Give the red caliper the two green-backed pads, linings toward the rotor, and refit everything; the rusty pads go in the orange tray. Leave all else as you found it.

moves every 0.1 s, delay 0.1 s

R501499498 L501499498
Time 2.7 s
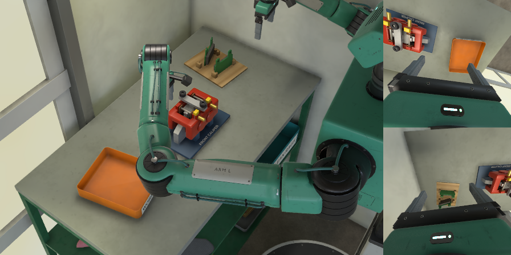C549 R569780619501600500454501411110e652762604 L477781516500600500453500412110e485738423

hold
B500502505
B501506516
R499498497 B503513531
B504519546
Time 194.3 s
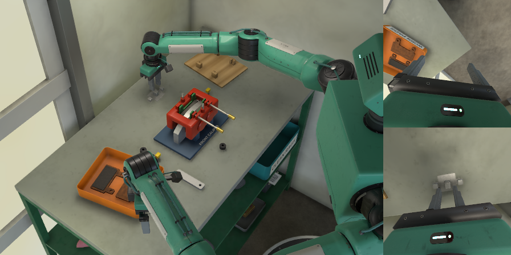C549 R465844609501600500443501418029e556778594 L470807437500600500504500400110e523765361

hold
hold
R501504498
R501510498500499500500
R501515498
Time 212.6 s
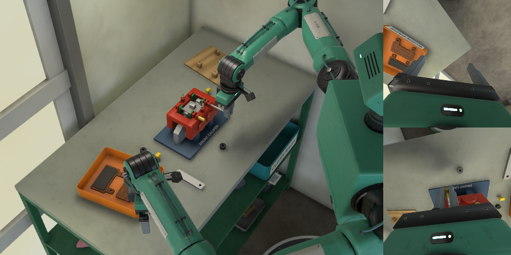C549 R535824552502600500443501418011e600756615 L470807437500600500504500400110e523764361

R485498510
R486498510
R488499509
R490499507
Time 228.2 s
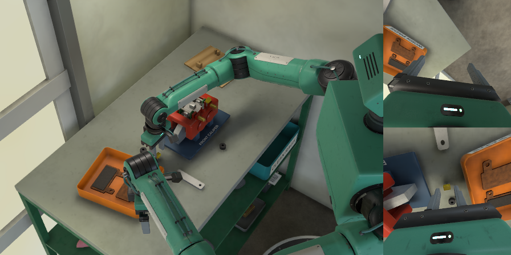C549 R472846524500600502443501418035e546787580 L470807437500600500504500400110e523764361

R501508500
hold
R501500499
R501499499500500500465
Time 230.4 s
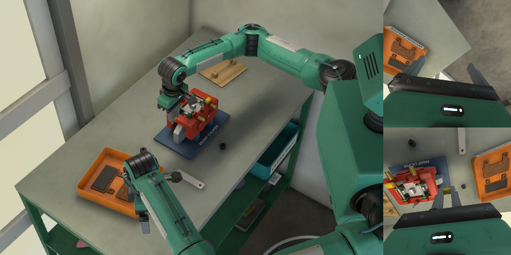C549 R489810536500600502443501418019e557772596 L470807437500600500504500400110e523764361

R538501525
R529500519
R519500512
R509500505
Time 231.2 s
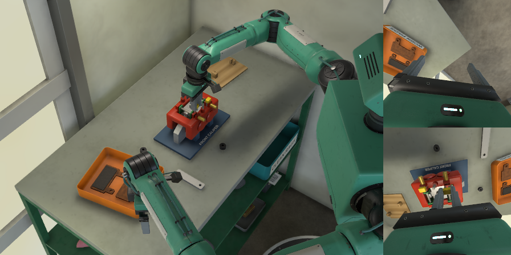C549 R507811548500600502443502418019e576767608 L470807437500600500504500400110e523764361

hold
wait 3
R502505499499500500500
R503511500
R502509500
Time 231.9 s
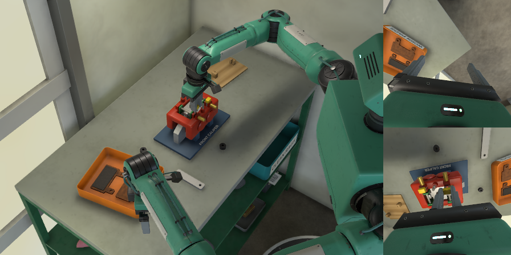C549 R507813548501600501443501418019e577768608 L470807437500600500504500400110e523764361

R500504500500499501500
R500501500
R500501500
hold
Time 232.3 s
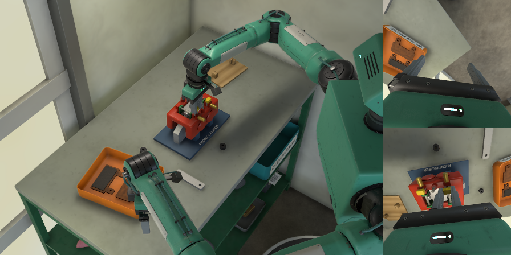C549 R507815549500600501443500418019e577768608 L470807437500600500504500400110e523764361

R501500499
R502500499
R502500498
R502501498
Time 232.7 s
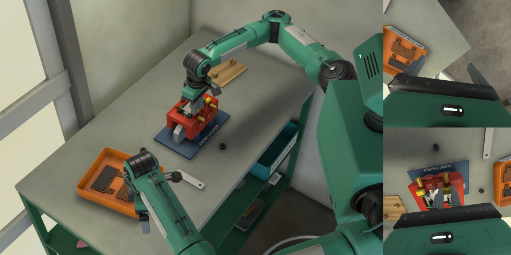C549 R507815549500600501443500418019e577768608 L470807437500600500504500400110e523764361

R501502499
hold
R501500500
hold
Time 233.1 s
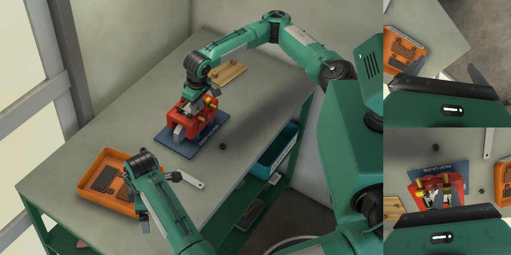C549 R507816549500600501443500418019e577768608 L470807437500600500504500400110e523764361

R501499499
hold
R501501499
R501504499
R501506499
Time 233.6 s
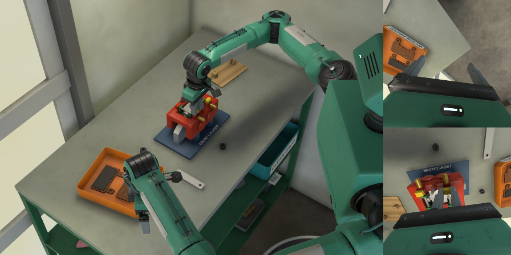C549 R507817549500600501443500418019e577769608 L470807437500600500504500400110e523764361

R501508499
R501508499
R501511500
R501514500
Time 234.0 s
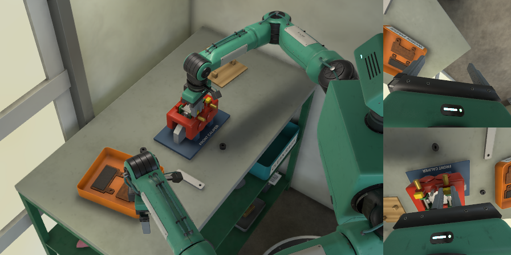C549 R507819549499600501443500418019e577769608 L470807437500600500504500400110e523764361

R501516500
hold
hold
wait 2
R501511500
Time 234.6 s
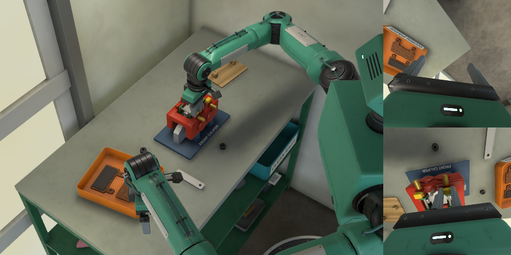C549 R507819549499600501443500418019e577769608 L470807436500600500504500400110e523764362

R501507500e499499500
R501502500
R501498500
R501497500
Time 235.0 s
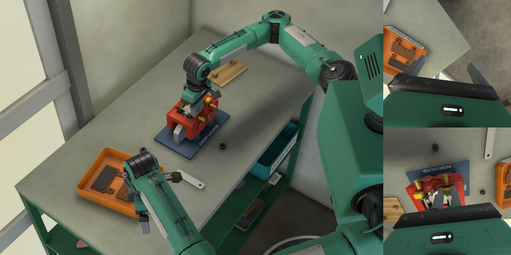C549 R507819549500600501443501418019e577769608 L470808437500600500504500400110e523764361

hold
hold
hold
hold
R501497500500500500516
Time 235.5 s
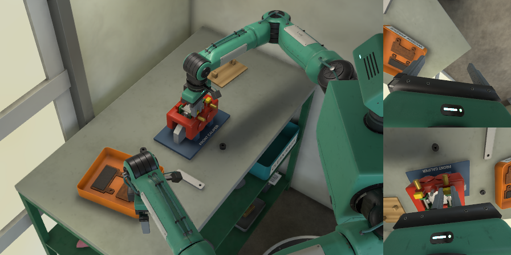C549 R507819549500600501443500418019e577768608 L470807437500600500504500400110e523764361

hold
hold
hold
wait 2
R501488499
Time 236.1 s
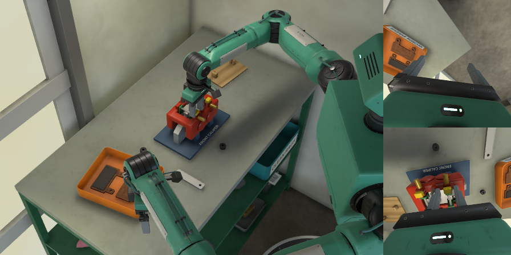C549 R507818549500600501443500418035e577768608 L470807437500600500504500400110e523764361

R501478497
R501482490
R499491481500500500507
R497494467
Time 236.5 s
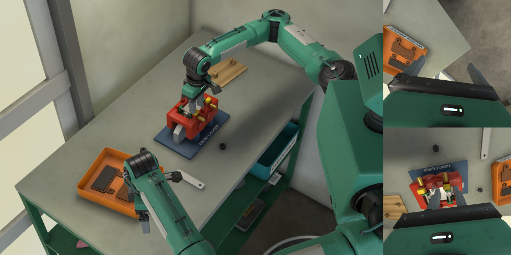C549 R507812546500600501443500418039e574768607 L470807437500600500504500400110e523764361

R496493455
R496495449
R496499449e461510473
R496507455e467511474
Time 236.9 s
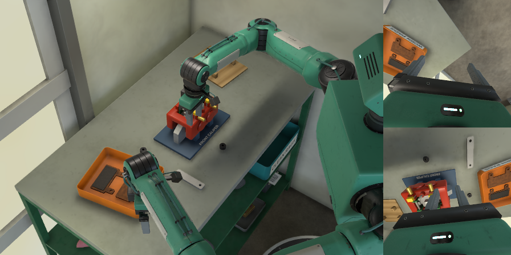C549 R504810527500600501443500418042e558773597 L470807437500600500504500400110e523764361

R497516462
R498529470
R499538476
R499543480
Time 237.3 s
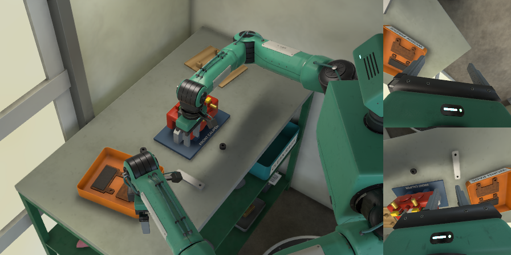C549 R502817513500600501443501418042e551779590 L470807437500600500504500400110e523764361

R499544482
R499543483
R499540483
R500529487
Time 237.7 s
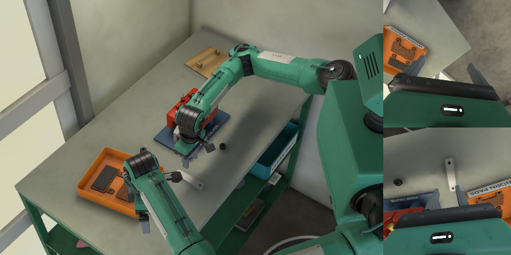C549 R502837505500600501443501418042e549788584 L470807437500600500504500400110e523764361

R500517493
R501507496
hold
R501499500
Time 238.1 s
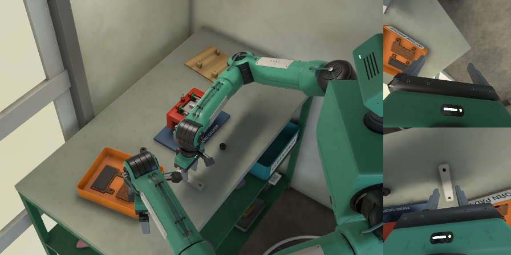C549 R501846501500600500443500418042e549793580 L470807437500600500504500400110e523764361

hold
hold
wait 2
R501504499501501500500e498499499
R501510499
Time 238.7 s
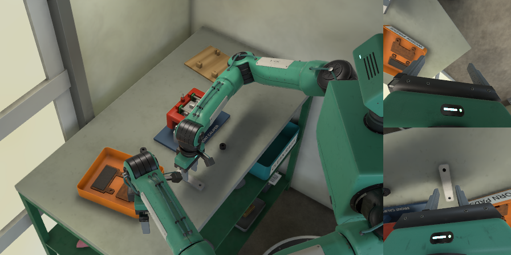C549 R501846502500600500443500418042e549793581 L470807437500600500504500400110e523764361

R500515500
R500516500
R501512500
R501508499
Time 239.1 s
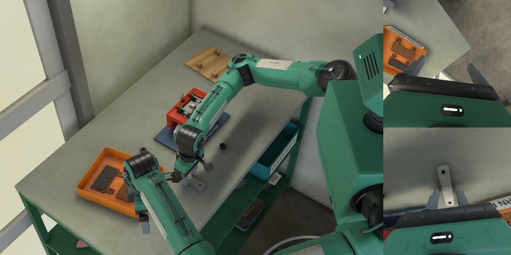C549 R501853502500600501443501418042e549794580 L470807437500600500504500400110e523764361

R501503499
hold
R501499500500500500460
R501499500500500500460
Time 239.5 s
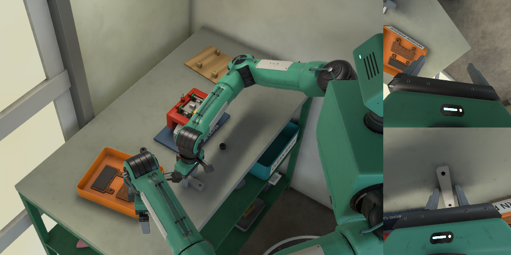C549 R501855502500600501443501418035e550795580 L470807437500600500504500400110e523764361

R501499499500500500465
R501499499
hold
hold
R501491500
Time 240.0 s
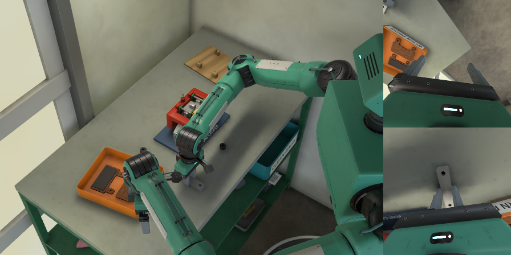C549 R501855502500600501443501418025e550795580 L470807437500600500504500400110e523764361

R501481500
R501467501
R501457505
R501454513
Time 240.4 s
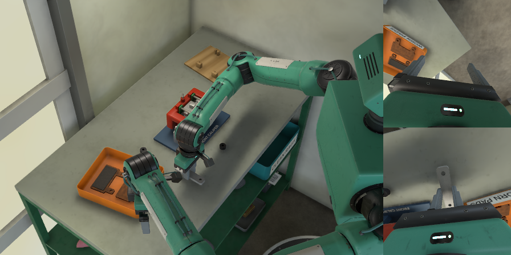C549 R501842503500600501442501418025e549791581 L470807437500600500504500400110e523764361

R502456519e503477516
R502456523
R502457524500500500500
R502460526
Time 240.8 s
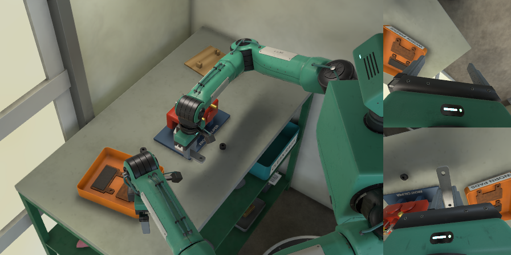C549 R501823513500600501443500418025e551781589 L470807437500600500504500400110e523764361

R502464528
R502472533
R503481538
R503489543
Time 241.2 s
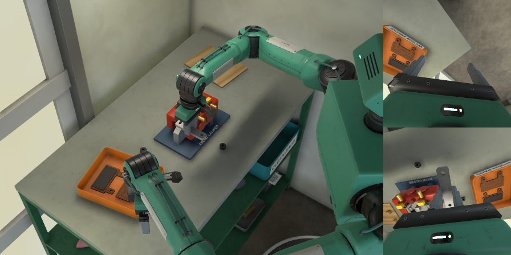C549 R502811527500600501443500418025e559774598 L470807437500600500504500400110e523764361

R503495546
R503499548
R502500547
R502500545
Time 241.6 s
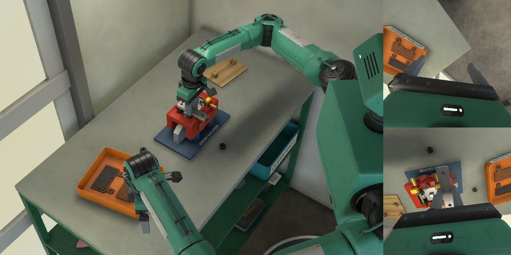C549 R503810548500600500443500418025e573768606 L470807437500600500504500400110e523764361

R503500541
R503499529
R502499517
R501499508
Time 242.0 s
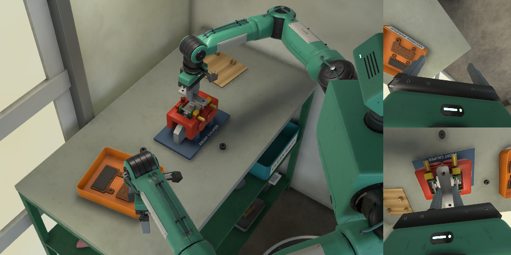C549 R504811562500600501443500418025e582765610 L470807437500600500504500400110e523764361

hold
hold
hold
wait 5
R501502499
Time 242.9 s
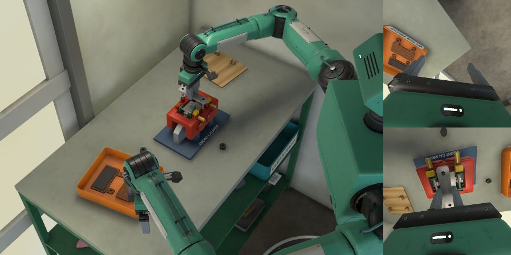C549 R503811563500600501443501418025e582765610 L470807437500600500504500400110e523764361

R500506498500499500500e497500499
R500508498
R500506499500500500500
R501505499
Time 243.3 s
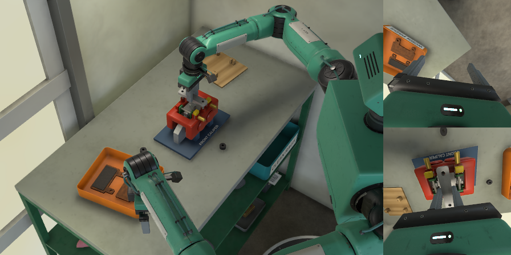C549 R503814562500600501443501418025e582764610 L470807437500600500504500400110e523764361

R501503499
R501502499
hold
hold
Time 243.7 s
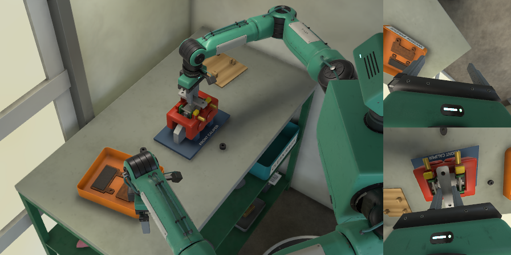C549 R503815562501600501443501418025e582765610 L470807437500600500504500400110e523764361

hold
R501502499
R501507499
R501509499
R501508499
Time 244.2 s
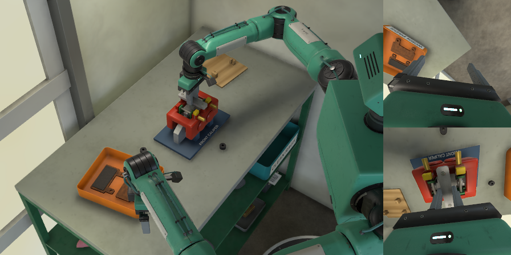C549 R503818562500600501443501418025e582766610 L470807437500600500504500400110e523764361

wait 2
R501499499
hold
R501499499500500500517
hold
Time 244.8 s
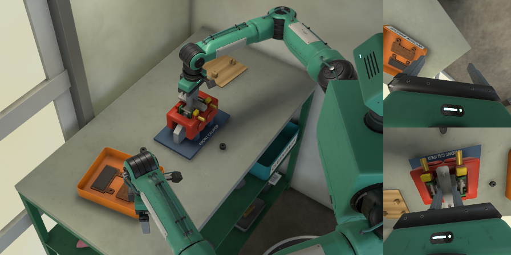C549 R503820562500600501443501418025e582766610 L470807437500600500504500400110e523764361

hold
hold
hold
R502499499
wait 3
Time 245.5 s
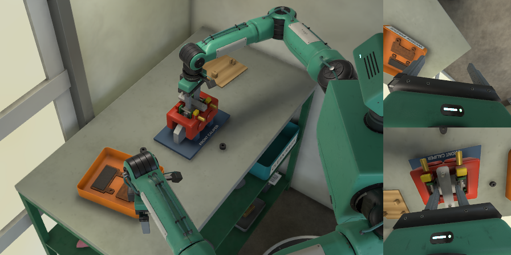C549 R503820562500600501443501418042e582766610 L470807437500600500504500400110e523764361

R501487499
R500478498
R494482494
R486490489
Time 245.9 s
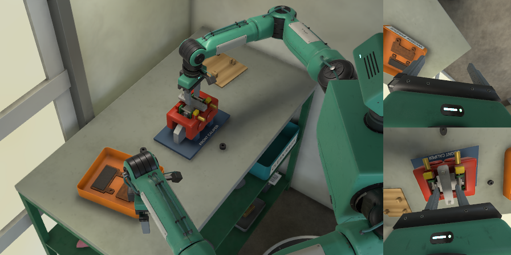C549 R502814562500600501443501418042e581765610 L470807437500600500504500400110e523764361

R474494481
R464493473500500500496
R459494469
R458497469e453509470
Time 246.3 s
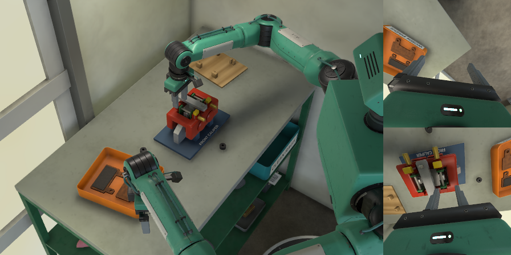C549 R487812552501600500443501418038e564771601 L470808437500600500504500400110e523764361

R460503471e458506470
R464510474
R471523479
R477533483
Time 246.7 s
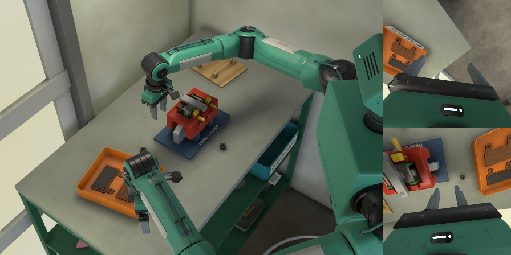C549 R471817541501600500443501418038e549775589 L470807437500600500504500400110e523764361

R480541486
R483544487
R484545488
R486541489
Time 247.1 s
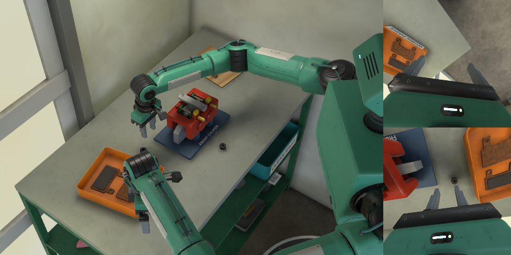C549 R463833536501600500443501418038e544780582 L470807437500600500504500400110e523764361

R489530492
R494519494
R498508497
hold
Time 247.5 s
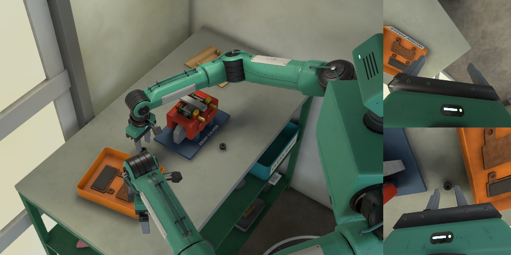C549 R459846532501600500443501418038e541786576 L470807437500600500504500400110e523764361

hold
hold
R501499499
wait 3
R501504500
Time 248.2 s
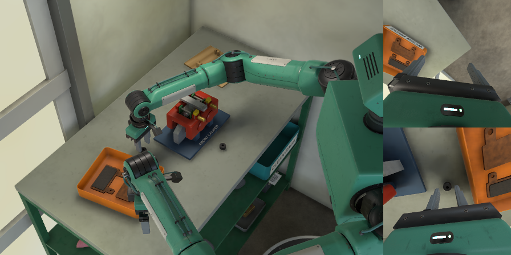C549 R459846532501600500443500418038e541787575 L470807437500600500504500400110e523764361

R500510500e496501495
R500515499
R500515499
R501512499
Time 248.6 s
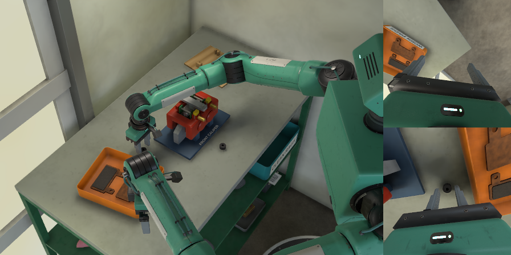C549 R458850533501600500443500418038e541787575 L470807437500600500504500400110e523764361

R501507500
R501503500
hold
hold
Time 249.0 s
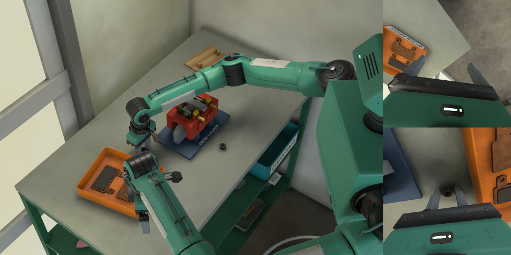C549 R458854533501600500443500418038e541789574 L470807437500600500504500400110e523764361

R501498499500500500462
hold
hold
hold
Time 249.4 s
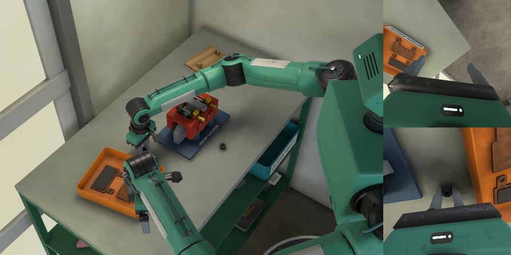C549 R458854533501600500443500418023e541789574 L470807437500600500504500400110e523764361

hold
hold
R501490499
R501480499
R502467501
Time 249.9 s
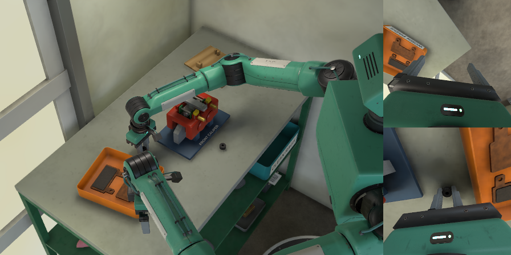C549 R458850533501600500443500418023e541788575 L470807437500600500504500400110e523764361

R505457503
R510453508
R514453512e505482515
R516454514e507480517
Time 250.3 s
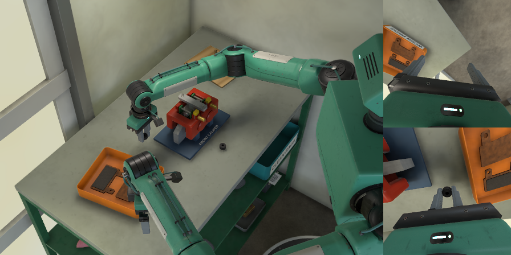C549 R461834535500600500443500418023e542783579 L470807437500600500504500400110e523764361

R517455515
R519460517
R521466520
R525475524
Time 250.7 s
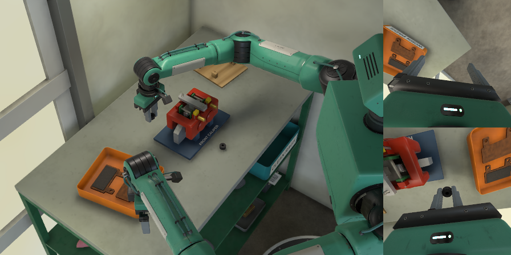C549 R469814544500600500443500418023e549774590 L470807437500600500504500400110e523764361

R529483527
R533491531
R534496533
R534500533
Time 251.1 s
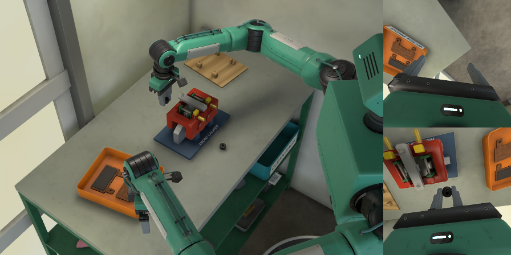C549 R483810558500600500443500418023e563770601 L470807437500600500504500400110e523764361

R532500530
R525500523
R516500515
R508499507
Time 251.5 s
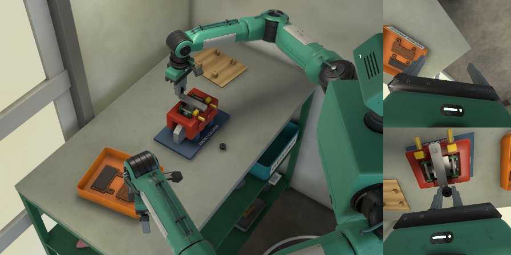C549 R494811568501600500443501418023e576766608 L470807437500600500504500400110e523764361

hold
R501499499
hold
hold
hold
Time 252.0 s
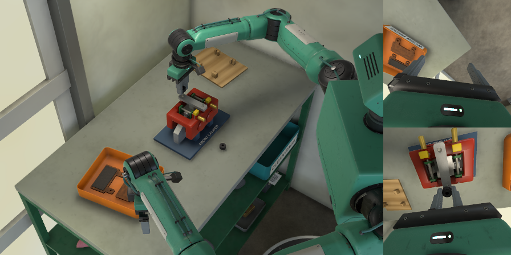C549 R494811569501600500443501418023e577766608 L470807437500600500504500400110e523764361

hold
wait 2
R502503499
R502507499e500500500
R502506499e500500500
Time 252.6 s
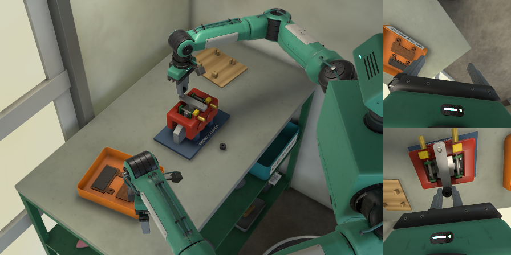C549 R494813569501600500443501418023e577766609 L470807437500600500504500400110e523764361

R501502499e498501499
R500501499e498502499
R500501500e498502499
R500500500e498502499
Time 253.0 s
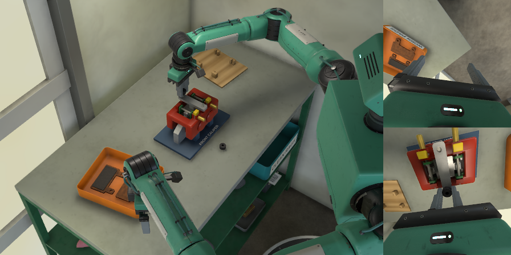C549 R494814569501600500443501418023e577766609 L470807437500600500504500400110e523764361

R500500500e498502499
R501500499e498501499
R502500498
R502501498
